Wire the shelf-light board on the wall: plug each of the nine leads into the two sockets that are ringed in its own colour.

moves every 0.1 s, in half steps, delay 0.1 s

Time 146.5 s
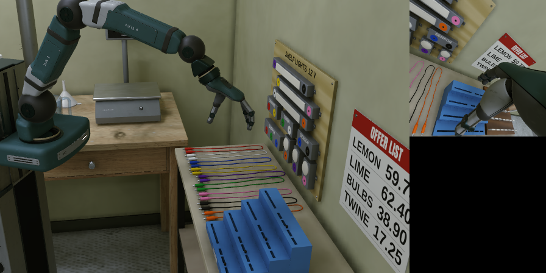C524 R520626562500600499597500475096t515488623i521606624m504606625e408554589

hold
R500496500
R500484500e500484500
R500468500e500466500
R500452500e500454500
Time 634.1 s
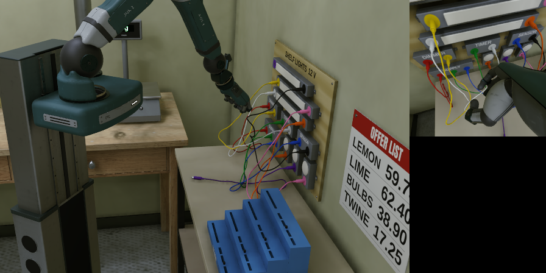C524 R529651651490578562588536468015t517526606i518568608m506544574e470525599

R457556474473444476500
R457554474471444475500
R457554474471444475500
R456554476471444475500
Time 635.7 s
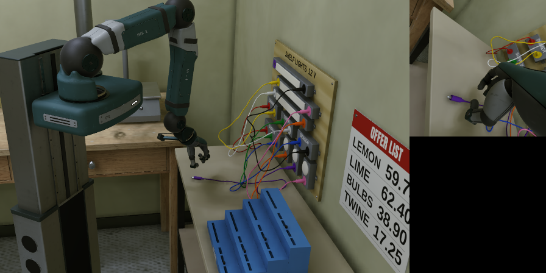C524 R500701630518597487557500582015t517526606i518568608m506544574e481561614

R500530500
hold
hold
hold
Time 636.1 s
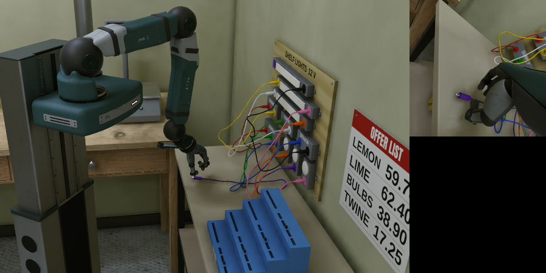C524 R500705630519597487557500582015t517526606i518568608m506544574e482565615

R494522500
R492540499
R494540500500500500500
R498524499
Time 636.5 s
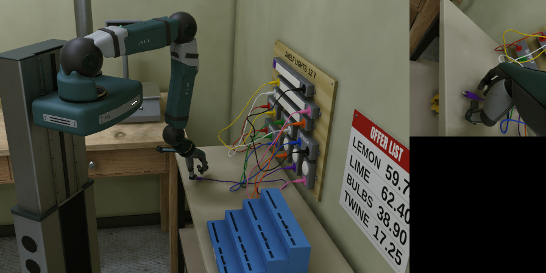C524 R499711630518597487557500582015t517526606i518568608m506544574e483571616

R498512499
hold
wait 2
Rt500505500i500495500
hold
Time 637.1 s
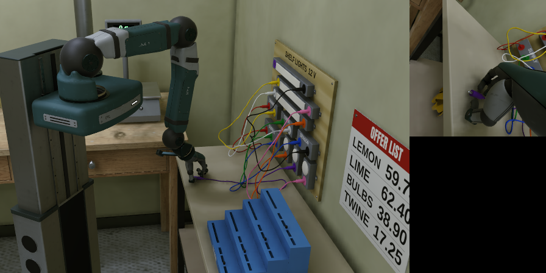C524 R499713629519597487557500582015t517526606i518568608m506544574e483573616

Ri500495500
Ri501495500
Ri501495500
Rt500497500i500495500
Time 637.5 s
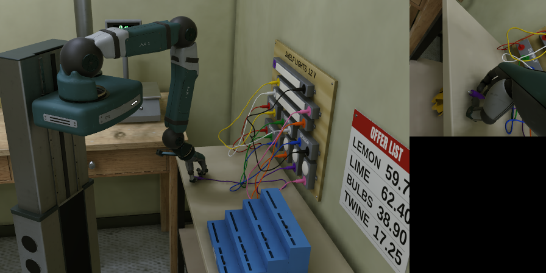C524 R499713629519597487557500582007t517531606i518562608m506544574e483573616

Rt500496500i500495500
Ri500495500
Ri501495500
Ri501495499
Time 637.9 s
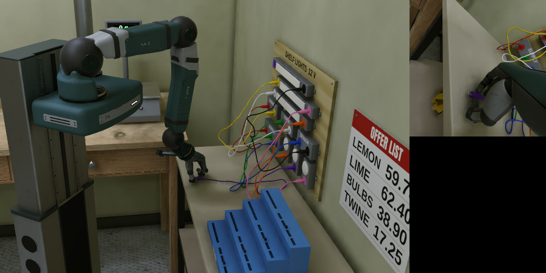C524 R499713629519597487557500582007t517528606i518556608m506544574e483573616

Rt500502500i500498499
Rt501506498i501496497m500500498
Rt501510496i501493495m500500497
Rt501510496i502492495m500500497
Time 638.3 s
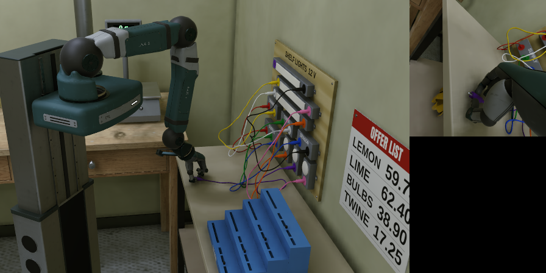C524 R499713629519597487557500582003t518531606i519554607m506544573e483573616

Rt500508497i502489495m500500497
Ri502489494m500500497
Rm500500497
Rm500500497
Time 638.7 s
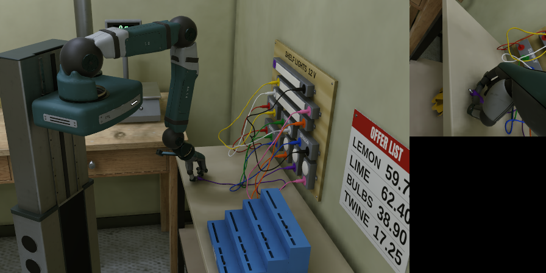C524 R499712629519597487557500582000t518534606i519554609m506544569e483572616

hold
R500494500502504501500m500500497
R499480504507510505500
R497476507515522510500t500505497m500500497
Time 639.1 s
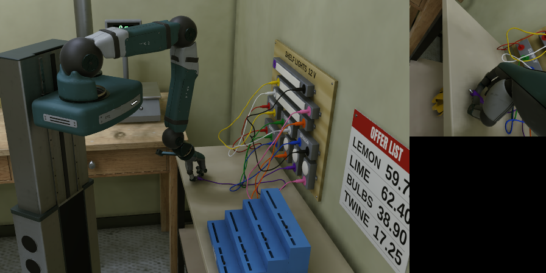C524 R498712630518598488558500581000t518534606i519554609m506544566e482571616

R496484511524534516500i502490493m500501498
R494496515529542520500m500501498
R495502517532546522500
R495502517534546522500
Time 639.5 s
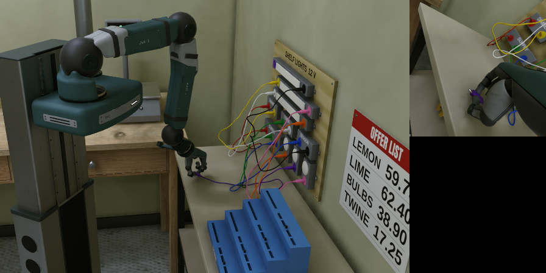C524 R497709633504600502577495564001t518534606i519554609m506545563e482570616

R493502517533546524500
R492504514530542523500
R495508513527536519500
R498510510525532512500
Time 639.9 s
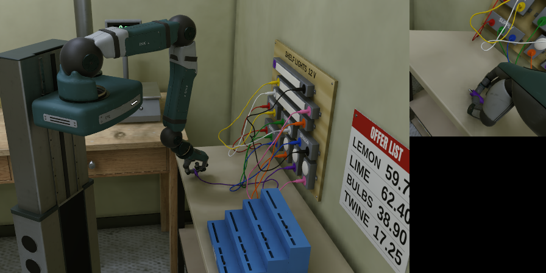C524 R495710637492597525593498536001t518534606i519554609m506545563e482573617

R501510509529530509500
R502512505534532507500
R503512503541536506500
R504512500544534503500
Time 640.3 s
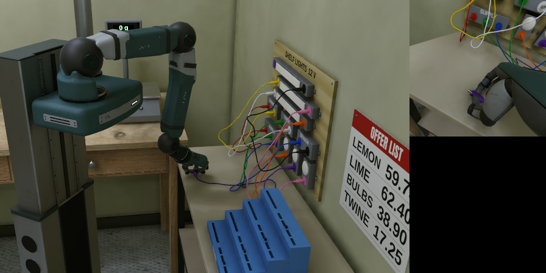C524 R495712640494588547599500514001t518534606i519554609m506545563e482581617

R503510497540528501500
R501508496532520500500
R501506498522512500500
R501506498511506500500
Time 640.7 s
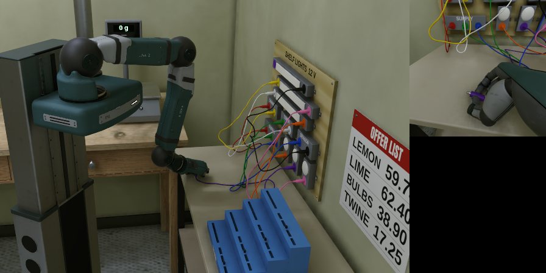C524 R496712640503573568600500495001t518534607i519554608m506545563e482591617

R501504498504502500500
hold
hold
hold
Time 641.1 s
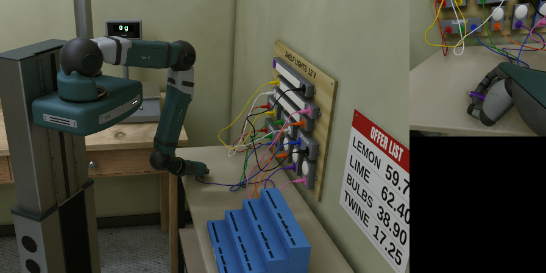C524 R497712640505571571600500493001t519534607i519554608m506545563e482592617

Rt499511494i503484489m500500501
Rt500519488i505478482
Rt501521486i506476480
Rt501523485i506475479
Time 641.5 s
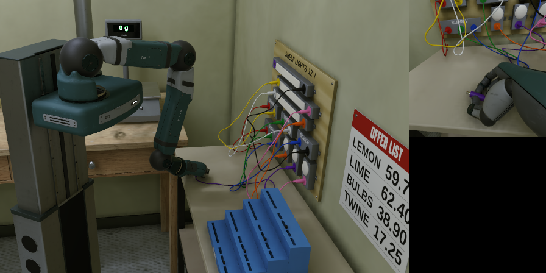C524 R497712640505571571600500493001t518534607i519554608m506545564e482592617

Rm500500499
hold
Rt501518490i505480485
Rt500506497i501492496m500500501
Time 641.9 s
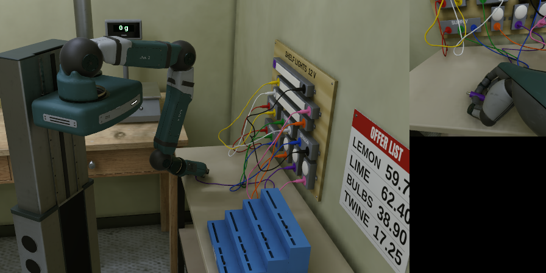C524 R497712640505571571600500493001t518534607i519554609m506545563e482592616

R500502500t500499500i500501500m500500501
Rt500496501i500503500
Rt500494500i500505499
R500500500498498499500t499491499i499512498m500500502
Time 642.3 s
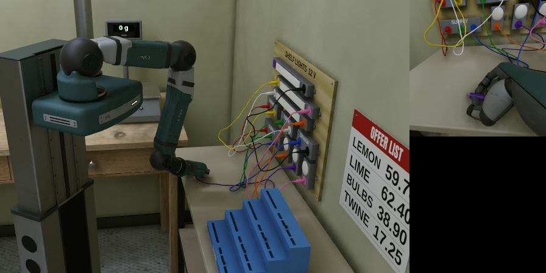C524 R497712640505571571600500493006t518530608i519557609m506545564e482592616

R500500500496496500500t499494499m500499507
R500498500485492500500t499500499i499506500m500498508
R500498500476486501500t500503500m500498505
R501498503466478499500m500500505
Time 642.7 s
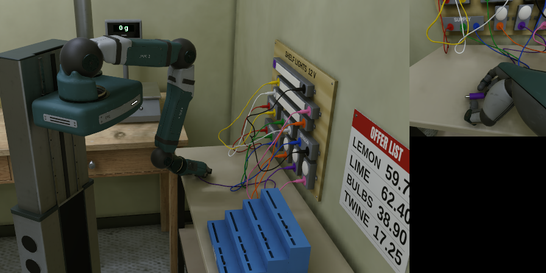C524 R497712640501577564600500499013t517526607i517566608m506543571e482588617

R499498502460470499500t500502500
R501498503457464495500
R502498501457460494500
R502498501459458490500
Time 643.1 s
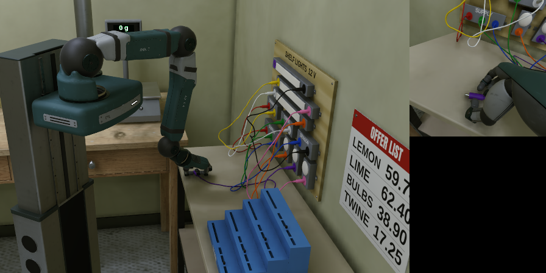C524 R496713639492592537597499523011t518528607i517566608m506543574e482578617

R499498502461456489500
R499498502468460487500
R499498502476466490500
R499498502485480494500
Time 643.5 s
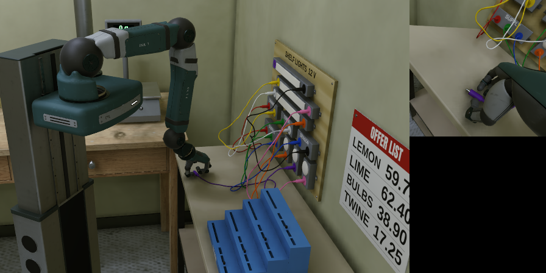C524 R496713639493599513587500549011t518528607i517566608m506543574e481573618

hold
R500500500
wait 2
R498500499
R496502499
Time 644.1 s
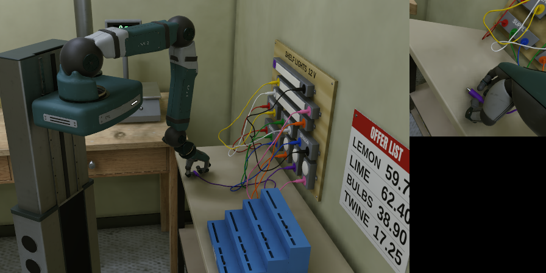C524 R496713639493599510585500552011t518528607i517566608m506543574e481573618

hold
R498500499
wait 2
Rt500504500i501495500
hold
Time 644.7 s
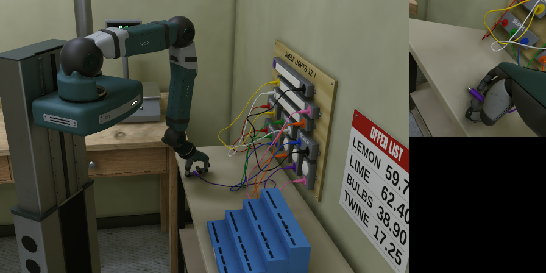C524 R496713638493599510585500552011t518528607i517566608m506543574e481573618

Ri500495500
Rt500502500i500495500
Rt500502500i500495500
Rt500498500i501495500
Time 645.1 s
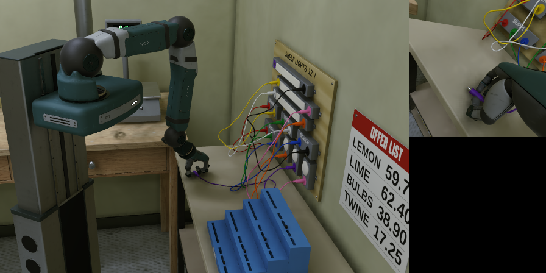C524 R496713638493599510585500552004t518532607i518559608m506543574e481573618

Rt500497500i501494500
Rt500501499i500498499
Rt501506498i501496497m500500498
Rt501510496i501495495m500500497
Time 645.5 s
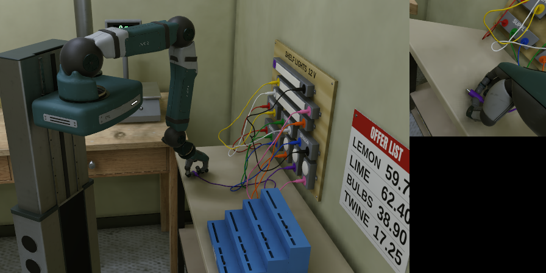C524 R496713638493599510585500552003t518531607i519555608m506543574e481573618

Ri501494496m500500497
Rt500509496i501492496m500500497
Rm500500497
Rt501508497m500500497
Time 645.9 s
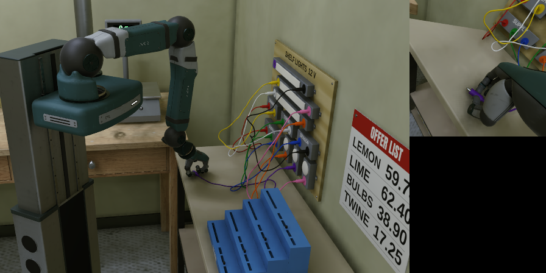C524 R496713638493599510585500552000t518534606i519555608m506543570e481573618

Rm500500497
hold
R500500500504504501500m500500497
R498500499509512504500
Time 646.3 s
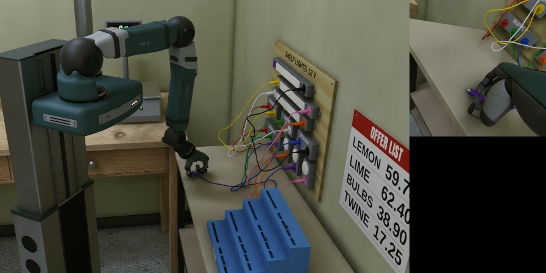C524 R496713638493599511585500552000t518534606i519555608m507544567e481573618

R499500497519524507500m500500497
R499502497526536510500
R499502497533542513500
R499502497539544511500m500501499
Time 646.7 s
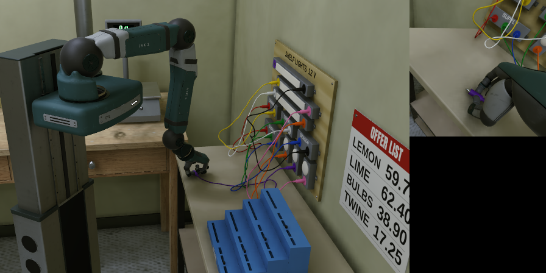C524 R496713639491596526594500534000t518534606i519555608m507544564e482576618

R497504497542542508500
R497504497547540506500
R499504497544534503500
R499504497540526501500
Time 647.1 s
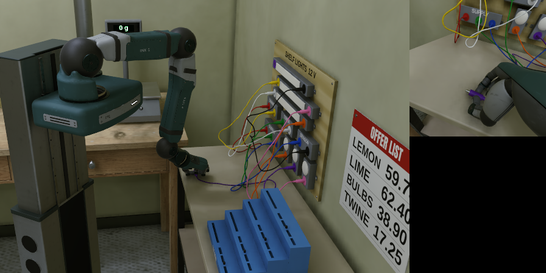C524 R496712640497583556600500505000t517534606i519555608m507544563e482586617

R498504499530518499500
R498504499520510499500
R498504499509504499500
hold
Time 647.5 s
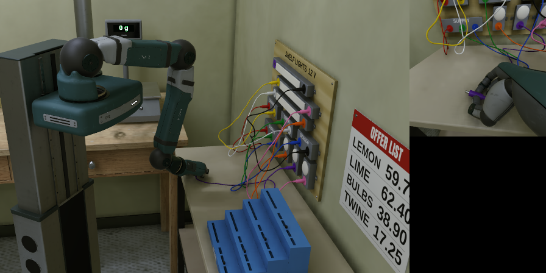C524 R496712640504571570600500494000t517534606i519555608m507544563e482592617

hold
Rt501510495i502490494
Rt503518490i504483489m500500501
Rt503523485i505479484
Rt504523485m500501500
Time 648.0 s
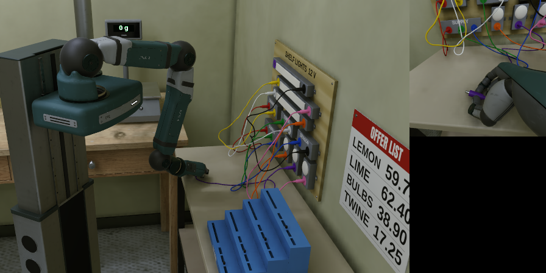C524 R496712640505571571600500494000t517535606i519555608m507544564e482592617

Rt504524484i506478483
Ri505477483
R500500500m500500499
R500476500503502503500
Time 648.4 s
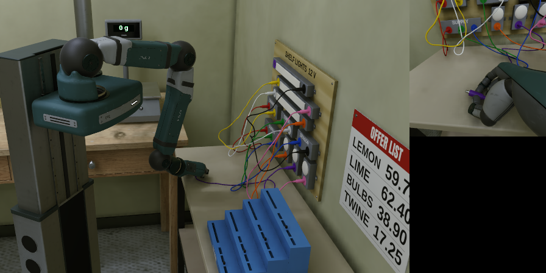C524 R496712640505571571600500494000t518535606i519555608m507545563e482592617

R501450503509506506500
R502446505519516516500
R505456509532528528500
R506464511542534534500
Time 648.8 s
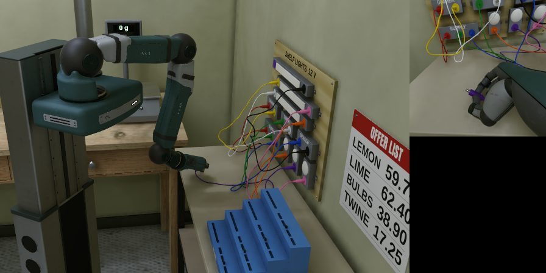C524 R496703641505564576599509486000t518535606i519555608m507545563e482583617

R506466513545536538500
R506466513545536538500
R507464514544536539500
R510450517543536539500
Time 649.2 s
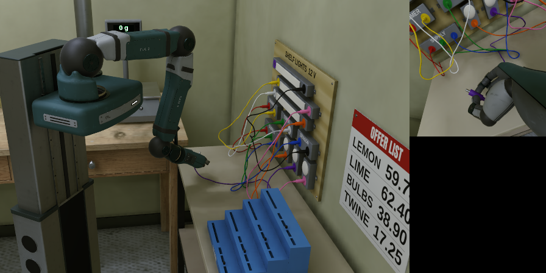C524 R498695644513540591586541469000t518535606i519555608m507545563e481578619

R514434523537532536500
R519414527529526531500
R523402533518518525500
R525396534513514520500
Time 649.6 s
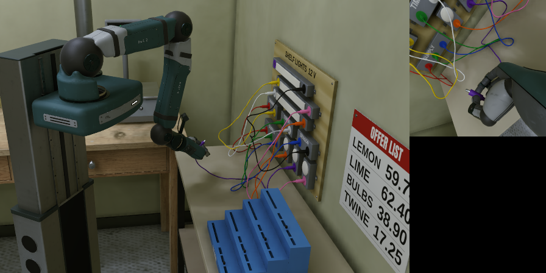C524 R502680649525522594565568466000t518535606i519555608m507545563e477560619

R523394535511512520500
R524394536510512519500
R526396536508512518500
R533400537506512517500
